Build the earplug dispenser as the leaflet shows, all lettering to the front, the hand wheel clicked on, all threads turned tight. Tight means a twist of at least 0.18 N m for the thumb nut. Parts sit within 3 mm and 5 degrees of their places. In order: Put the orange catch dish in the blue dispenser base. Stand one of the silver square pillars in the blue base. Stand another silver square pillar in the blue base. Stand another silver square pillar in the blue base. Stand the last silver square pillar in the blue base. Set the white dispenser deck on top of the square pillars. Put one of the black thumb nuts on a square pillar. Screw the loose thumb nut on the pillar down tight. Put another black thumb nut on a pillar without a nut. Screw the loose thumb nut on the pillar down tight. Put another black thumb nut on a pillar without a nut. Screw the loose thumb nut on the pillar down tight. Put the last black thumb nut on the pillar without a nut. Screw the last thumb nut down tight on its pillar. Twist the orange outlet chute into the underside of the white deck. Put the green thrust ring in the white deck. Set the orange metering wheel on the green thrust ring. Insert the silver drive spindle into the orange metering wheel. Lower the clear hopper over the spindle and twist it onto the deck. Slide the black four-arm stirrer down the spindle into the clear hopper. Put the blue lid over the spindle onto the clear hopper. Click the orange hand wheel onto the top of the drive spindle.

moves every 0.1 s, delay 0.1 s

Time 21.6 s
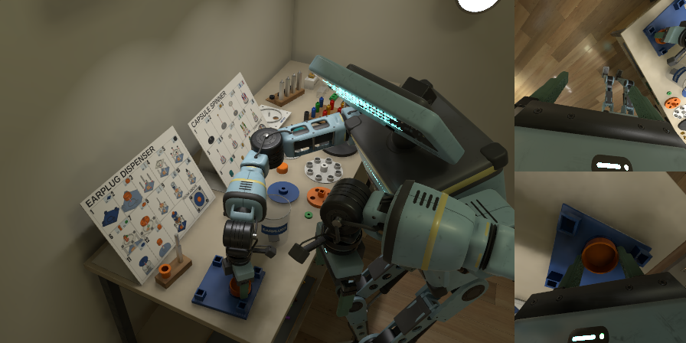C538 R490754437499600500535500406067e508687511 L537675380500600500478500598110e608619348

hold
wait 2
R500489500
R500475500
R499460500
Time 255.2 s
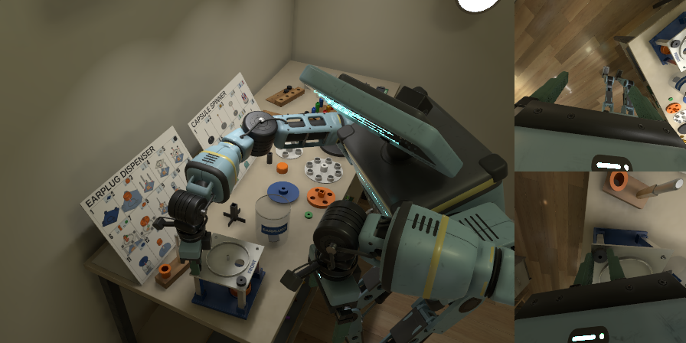C538 R462725430500600500521500598025e501664496 L533675367500600500476500597110e605618337

R500500500500554500500
R500500500500553500500
R500500500500553500500
R500500500500553500500
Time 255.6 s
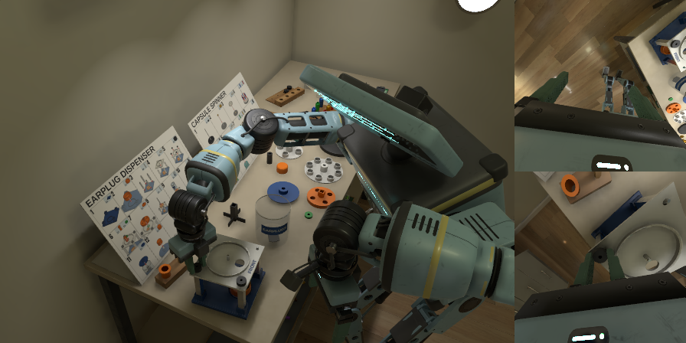C538 R462725430500600500584500554025e501662496 L533675367500600500476500597110e605617337

R500500500500554500500
R500500500500550500510
R500500500500531500509
hold
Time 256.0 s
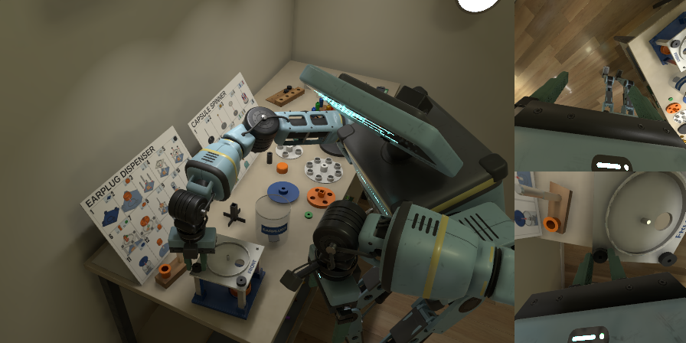C538 R462725430500600499600500490034e502660495 L533675367500600500476500597110e605617337

hold
R500500500500496500500
R500500500500478500500
R500500500500459500500
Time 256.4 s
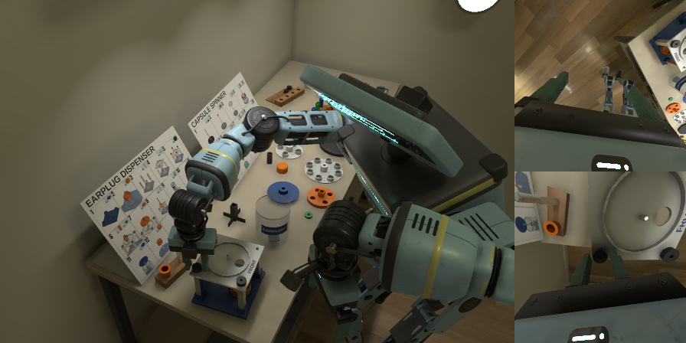C538 R462725430500600499600500495034e502660495 L533675367500600500476500597110e605617337

R500500500500449500500
R499500500500447501500
R500500500500447501500
R500500500500447500500e500501501
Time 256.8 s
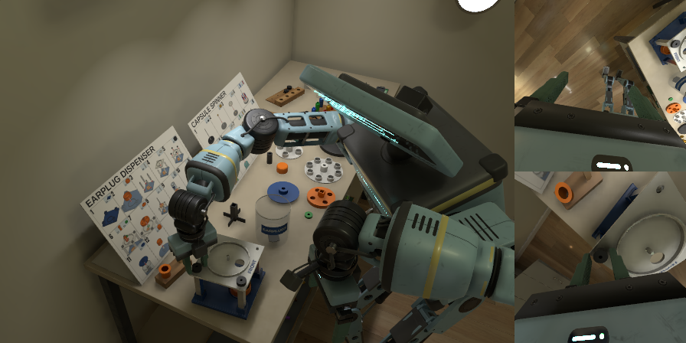C538 R462725430500600500570500572034e501662496 L533675367500600500476500597110e605617336

R500500500500447500500
R500500500500446500500
R500500500500446500500
R500501500500447500500
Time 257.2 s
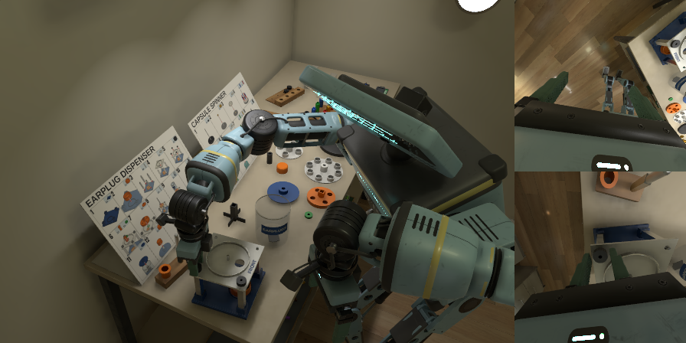C538 R462725430500600500497500600034e501664496 L533675367500600500476500597110e605618337

R500500500500447500500
R500500500500447500500
R500500500500447500500
R500500500500447500500
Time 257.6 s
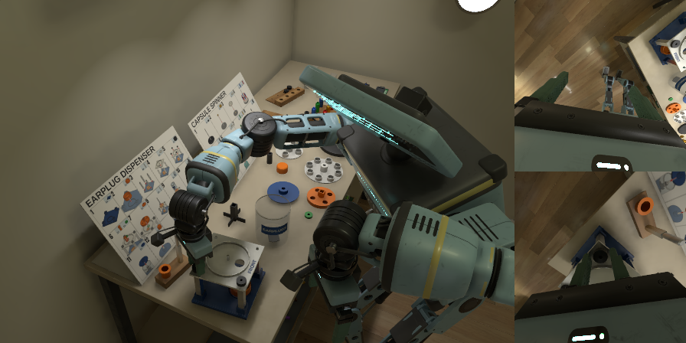C538 R462725430500600500427500568034e501665497 L533675367500600500476500597110e605618337

R500500500500447500500
R500500500500447500500
R500500500500447500500
R500500500500447500500e500500501
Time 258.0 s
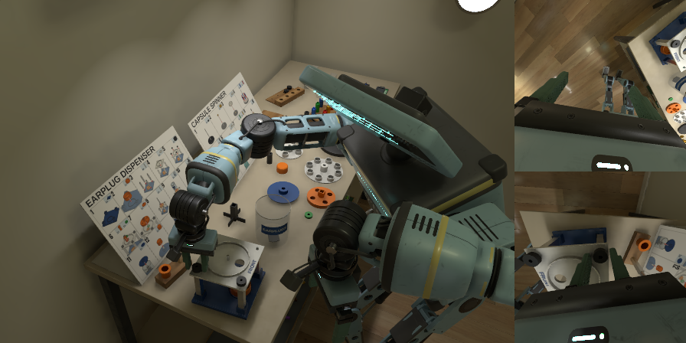C538 R462725430499600500400499506034e500666497 L533675367500600500476500597110e605618337

R499500500500447500500
R499500500500446500500
R500501500500447500500
R500500500500447500500
